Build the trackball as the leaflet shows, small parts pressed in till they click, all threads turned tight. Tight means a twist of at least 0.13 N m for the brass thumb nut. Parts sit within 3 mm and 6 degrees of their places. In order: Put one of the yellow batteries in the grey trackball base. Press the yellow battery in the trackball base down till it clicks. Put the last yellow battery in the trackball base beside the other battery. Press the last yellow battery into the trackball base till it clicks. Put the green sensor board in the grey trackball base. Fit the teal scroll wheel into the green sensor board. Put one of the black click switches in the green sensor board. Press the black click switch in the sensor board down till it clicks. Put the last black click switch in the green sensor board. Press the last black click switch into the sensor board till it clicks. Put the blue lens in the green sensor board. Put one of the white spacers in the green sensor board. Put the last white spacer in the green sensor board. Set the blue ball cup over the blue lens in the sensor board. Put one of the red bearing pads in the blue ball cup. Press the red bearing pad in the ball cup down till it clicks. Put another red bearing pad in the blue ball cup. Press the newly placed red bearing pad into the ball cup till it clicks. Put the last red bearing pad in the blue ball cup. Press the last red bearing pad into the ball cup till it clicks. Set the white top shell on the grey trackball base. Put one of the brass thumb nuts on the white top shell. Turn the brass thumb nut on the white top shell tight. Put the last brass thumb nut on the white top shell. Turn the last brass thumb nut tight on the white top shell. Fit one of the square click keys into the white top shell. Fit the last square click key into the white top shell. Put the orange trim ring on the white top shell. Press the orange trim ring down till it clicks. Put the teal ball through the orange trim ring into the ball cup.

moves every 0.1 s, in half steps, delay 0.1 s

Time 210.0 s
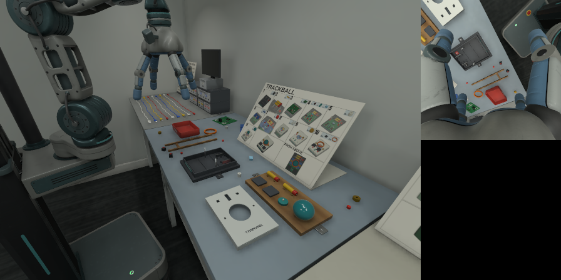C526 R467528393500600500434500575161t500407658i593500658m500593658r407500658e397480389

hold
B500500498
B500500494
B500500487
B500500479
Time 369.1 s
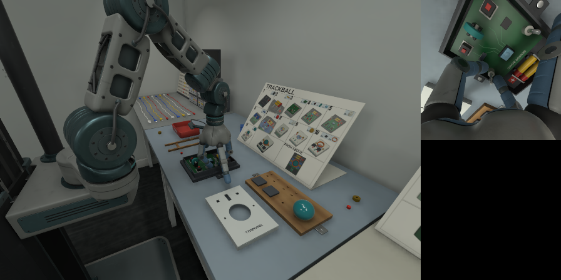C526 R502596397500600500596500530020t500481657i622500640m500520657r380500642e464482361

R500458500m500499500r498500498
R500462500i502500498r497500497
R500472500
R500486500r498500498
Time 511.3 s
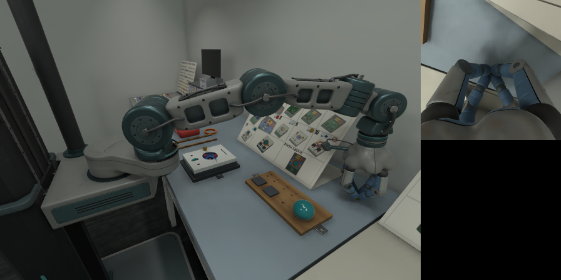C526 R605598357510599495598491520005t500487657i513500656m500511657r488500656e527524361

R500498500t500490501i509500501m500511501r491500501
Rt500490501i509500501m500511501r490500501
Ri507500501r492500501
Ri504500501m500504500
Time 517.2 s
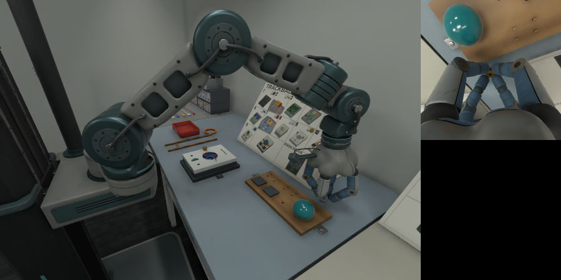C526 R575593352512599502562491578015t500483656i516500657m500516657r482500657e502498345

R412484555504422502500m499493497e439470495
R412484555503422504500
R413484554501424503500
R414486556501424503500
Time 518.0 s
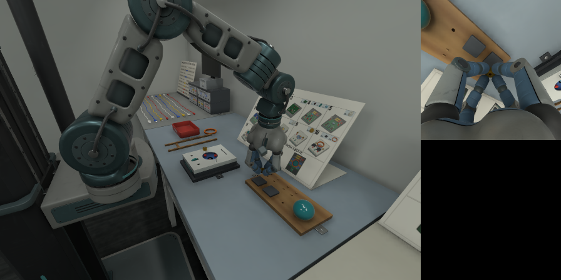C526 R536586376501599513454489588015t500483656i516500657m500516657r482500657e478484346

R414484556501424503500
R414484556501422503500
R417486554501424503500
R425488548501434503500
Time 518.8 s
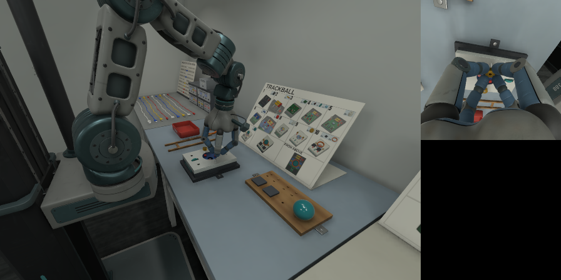C526 R503582396488599508401487510015t500483656i516500657m500516657r482500657e465479352

R497506501t500502500i497499499m499496498r505499498e500498500
Ri497499499m499496498r505499498
Rt500502499i497499499m499496498r505499498
R500500500i496499498m499496498r505499498
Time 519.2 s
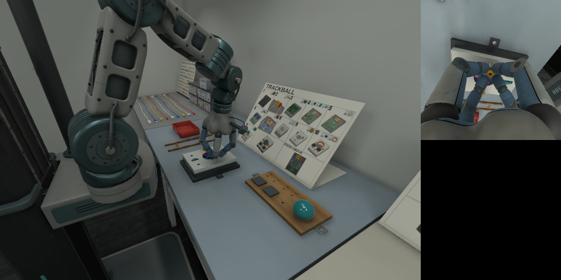C526 R502584396488599507401487507015t500482657i516500657m500516657r482500657e465480352

R500508500
R501514498501500503500
R501516498
R500512500
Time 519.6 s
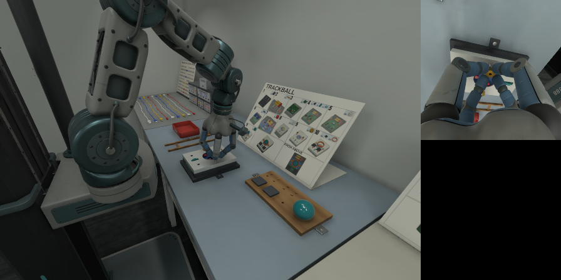C526 R502586396487599508401486507015t500482657i516500657m500517657r482500657e466480353

R499508502
Rt500503499i495499498m499494498r506499497
Ri494499498m499494497r507499497
Ri494499498m499494497r507499497
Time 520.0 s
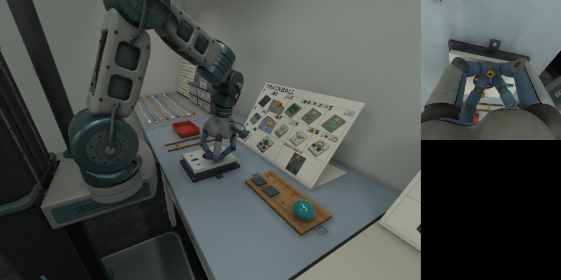C526 R502588396486599508401486507015t500482657i516500657m500516657r482500657e467481354

R498500499501500498500t500504498i494499497m499493497r507499497
R500506500500500496500i494499497m499494497r507499497
R500510500i494499497m499494497r507499496
R500508500499500497500i495499497m499494497r507499496
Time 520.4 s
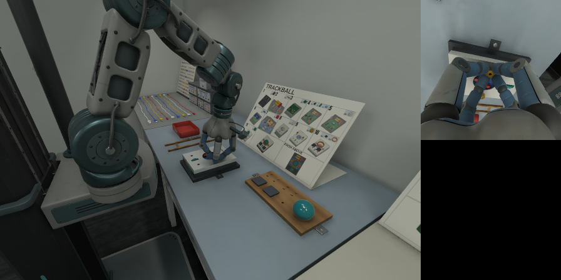C526 R502588396488599508401487507014t500483657i515500657m500516657r482500657e467480354

Ri495499498r507499497
Ri495499497m499494497r507499497
Ri495499497m499494497r507499497
R500500500498500499500t500503499i496499498m499495498r506499498
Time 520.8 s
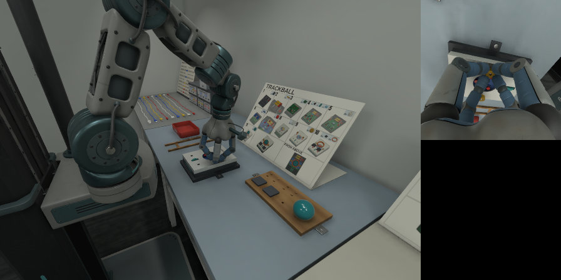C526 R502589396489599508401489507014t500483656i515500657m500516657r482500657e467480354

R499502502490500488500t500501500i499500500m500498500r502500500
R497502505486494479500t500499500i501500500m500501500r499500500
R498502504491464484500t500497500i503500500m500502500r497500500
R501502503497432494500
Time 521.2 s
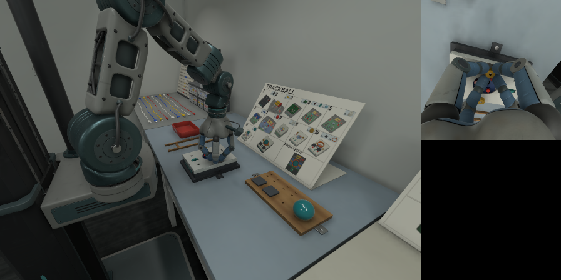C526 R502589397498600501400498503017t500482657i517500657m500517657r481500657e464480355

R502502501499418497500r499500500
R500500500500420500500r501500500
R499498502500450500500
R500500500500482500500t500501500
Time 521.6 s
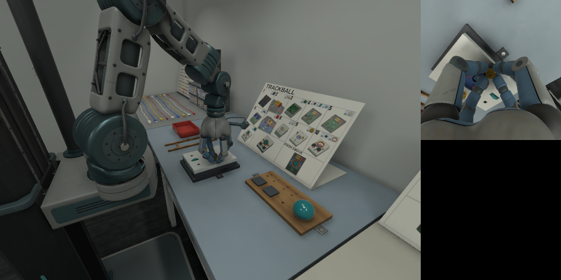C526 R502590397499600500414499449020t500480657i519500657m500519657r480500657e464479356

R500500500
R500500500
Rt500503501i497500501m500495500r504500501
Rt500503501
Rt500504500i496500500m500501500r504500500
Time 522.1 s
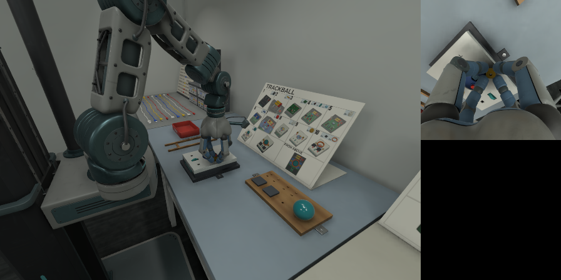C526 R502590397499600500416499446018t500481657i518500657m500518657r481500657e464479356

R500502500t500502499i497500498m500497498r503500498
Rt500504498i493500496m500491496r508500496
Rt500504498i493500496m500490496r508500496
hold
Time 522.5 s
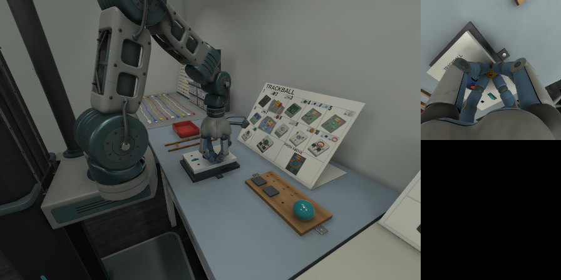C526 R502590397499600500415499447015t500483657i517500657m500517657r483500658e464479356

Rt500504497m500492496
R500502500500508500500
R500502500500546500500t500504498
R500502500500586500500e494506499
R502502501498606499500
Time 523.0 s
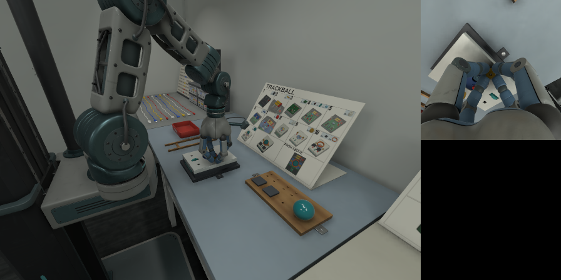C526 R502590397499600500409499459015t500483657i516500657m500516657r483500657e464479356

R500500500498612499500
R502502501500612500500
R502500501500612500500
R500500500500612500500e495510502
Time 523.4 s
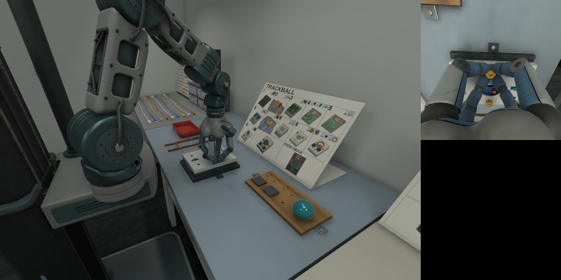C526 R502590397500600500407500538014t500483657i516500657m500516657r483500657e463479356

R502502501499612502500
R499500497499612502500
R501500498500612500500
R501500498500612500500
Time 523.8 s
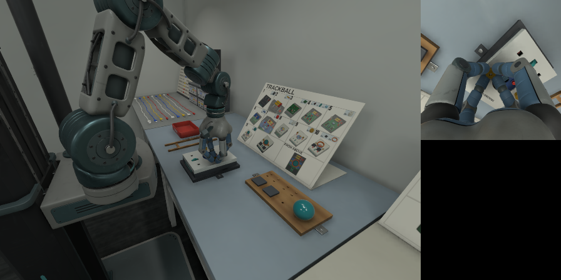C526 R502590397499600500465500594014t500483657i516500657m500516657r483500657e463481356

R501500498500612500500
R500500500499612502500e493508501
R500500500500612500500
R500500500500610500500
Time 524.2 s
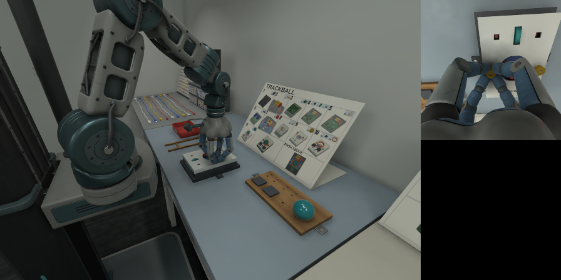C526 R502590397499600500546500589014t500483657i516500657m500516657r483500657e462481356

R501502498499610502500
R501500498500612500500
R500500500500612500500e492508498
R500500500500612500500
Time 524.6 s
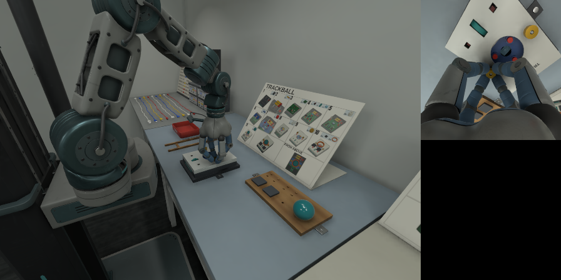C526 R502590397500600500597500526014t500483657i516500657m500516657r484500657e461482356

R500500500500612500500
R500500500500612500500
R500500500500612500500
R500500500500610500500
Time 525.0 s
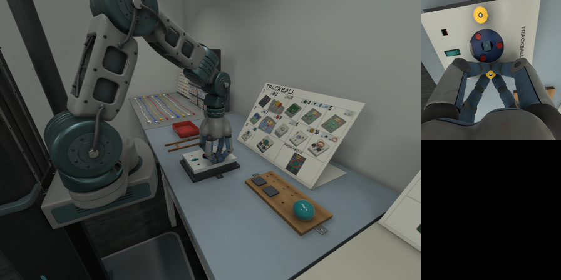C526 R502590397500600500584500446014t500483657i516500657m500516657r483500657e460483356

R500500500500610500500
R500500500500612500500
R500500500500612500500
R500500500500612500500m501494497
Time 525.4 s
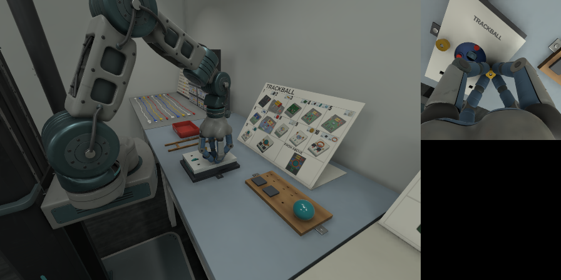C526 R502590397499600500517500401014t500483657i516500657m500516657r483500657e460483356

R500500500500604500500
R500500500500566500500
hold
hold
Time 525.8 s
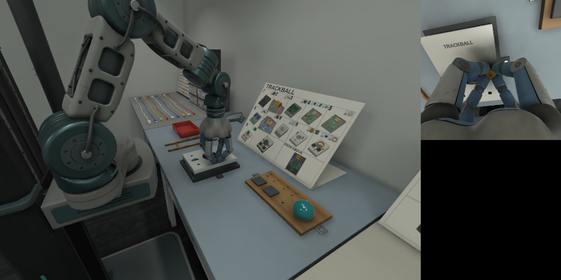C526 R502590397500600500450500413014t500483657i516500657m500516657r483500657e459484356

hold
R500498500t500502499i497500498m500497498r503500498
R500498500500492500500t500501500i499500500m500501500r501500500e495504502
R500498500500454500500t500498500i502500500m500502500r498500500e497502501
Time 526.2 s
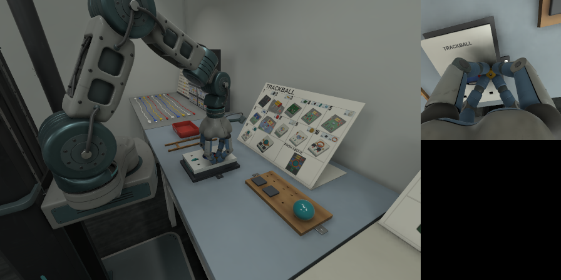C526 R502590397500600500450500413015t500483657i517500657m500517657r483500657e459484356

R500498500500414500500t500496500i504500500m500503500r497500500
R502498501500394500500
R502500501500390500500t500499500
R500500500500388500500m500501500r499500500
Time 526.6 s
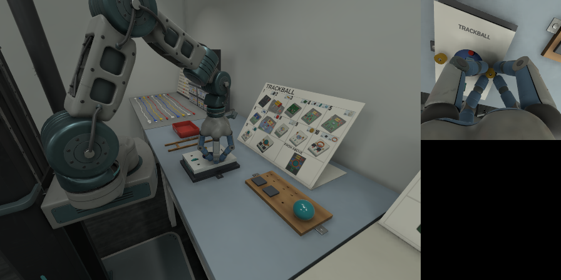C526 R502590397499600500510500401022t500479657i520500657m500520657r480500657e459483356

R500500500500388500500t500499500m500501500r499500500e500498500
R500500500500390500500m500501500r499500500
R498500499500390500500i501500500m500501500r499500500
R500500500502390501500
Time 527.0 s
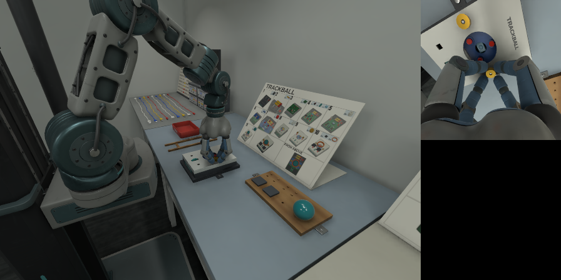C526 R502590397500600500580500440023t500479657i521500657m500521657r479500657e460482356

R500500500502390501500
R500500500500388500500
R500500500500388500500e502500501
R500500500500390500500
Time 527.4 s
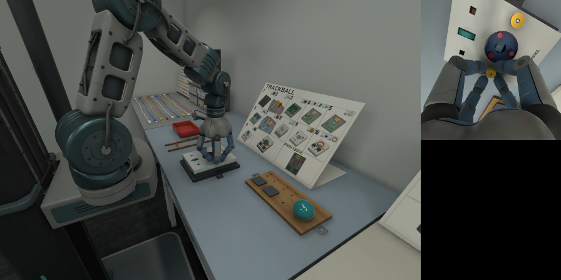C526 R502590397499600500598501519024t500478657i522500657m500521657r479500657e462481356

R500500500500390500500
R502500501500390500500
R500500500500390500500
R500498500501390498500
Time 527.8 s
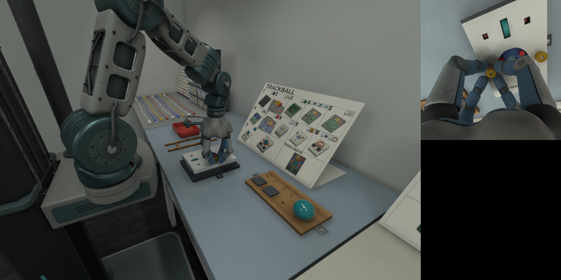C526 R502590397499600500554501584024t500478657i522500657m500521657r479500657e463480356

R500500500501388498500e498498499
R500500500500388500500
R498500499500390500500
R500500500500390500500
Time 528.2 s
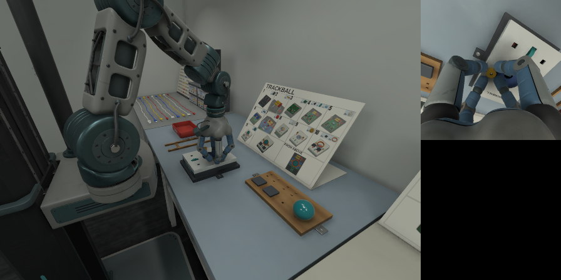C526 R502589397499600500474500597024t500478657i522500657m500521657r479500657e463480356

R500500500500390500500
R499500502500390500500e499502502
R500500500500390500500
R498500499501388498500
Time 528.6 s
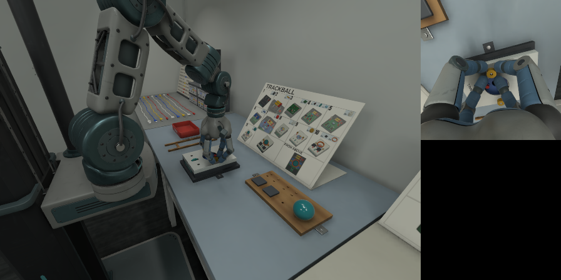C526 R502590397499600500412499547024t500478657i522500657m500521657r479500657e464479356

R502500501501388498500
R500500500500390500500
R500500500500398500500
R500500500500434500500
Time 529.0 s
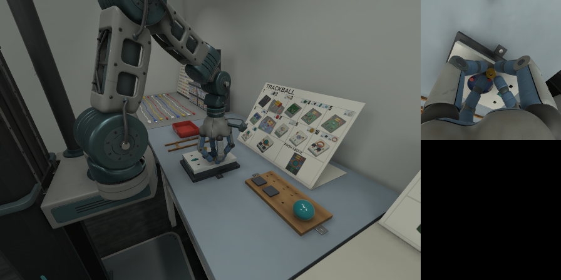C526 R502590397499600500406499467024t500478657i522500657m500521657r479500657e464479356

hold
hold
hold
Rt500504500i496500500m500496500r505500500
hold
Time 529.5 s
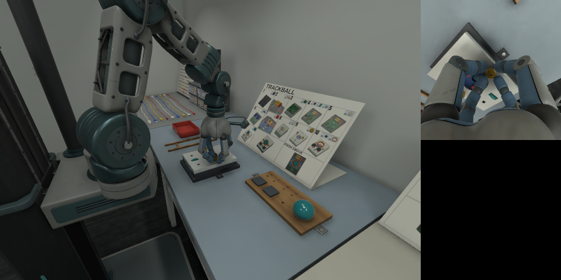C526 R502590397499600500414499450024t500479657i522500657m500521657r479500657e465478356

Rt500504500m500496500r505500500
Rt500504500i496500500m500496500r500500499
Rt500500501i496500500m500501500r500500499
R500502500t500501500i499500500m500499499r502500499
Rt500503498i496500498m500494497r508500497
Rm500493497
